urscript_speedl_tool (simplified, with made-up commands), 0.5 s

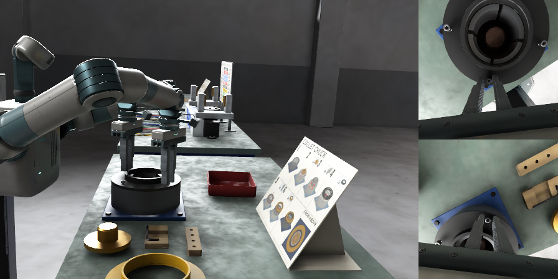R -113 400 1311, 0 100 0, -48 0 -88, 21. L -270 401 1440, 0 100 0, -37 0 -93, 21. Base. Camera 520, 1 20 98, 100 -5 0

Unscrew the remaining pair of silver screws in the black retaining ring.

right: speedl(in_tool([0.001, 0.000, -0.001, 0.00, 0.00, -0.37]), a=5)
right: rq_move(255)
left: speedl(in_tool([-0.001, 0.001, 0.000, 0.01, 0.01, -0.38]), a=5)
left: rq_move(255)
set_base([0.000, 0.000, 0.000])
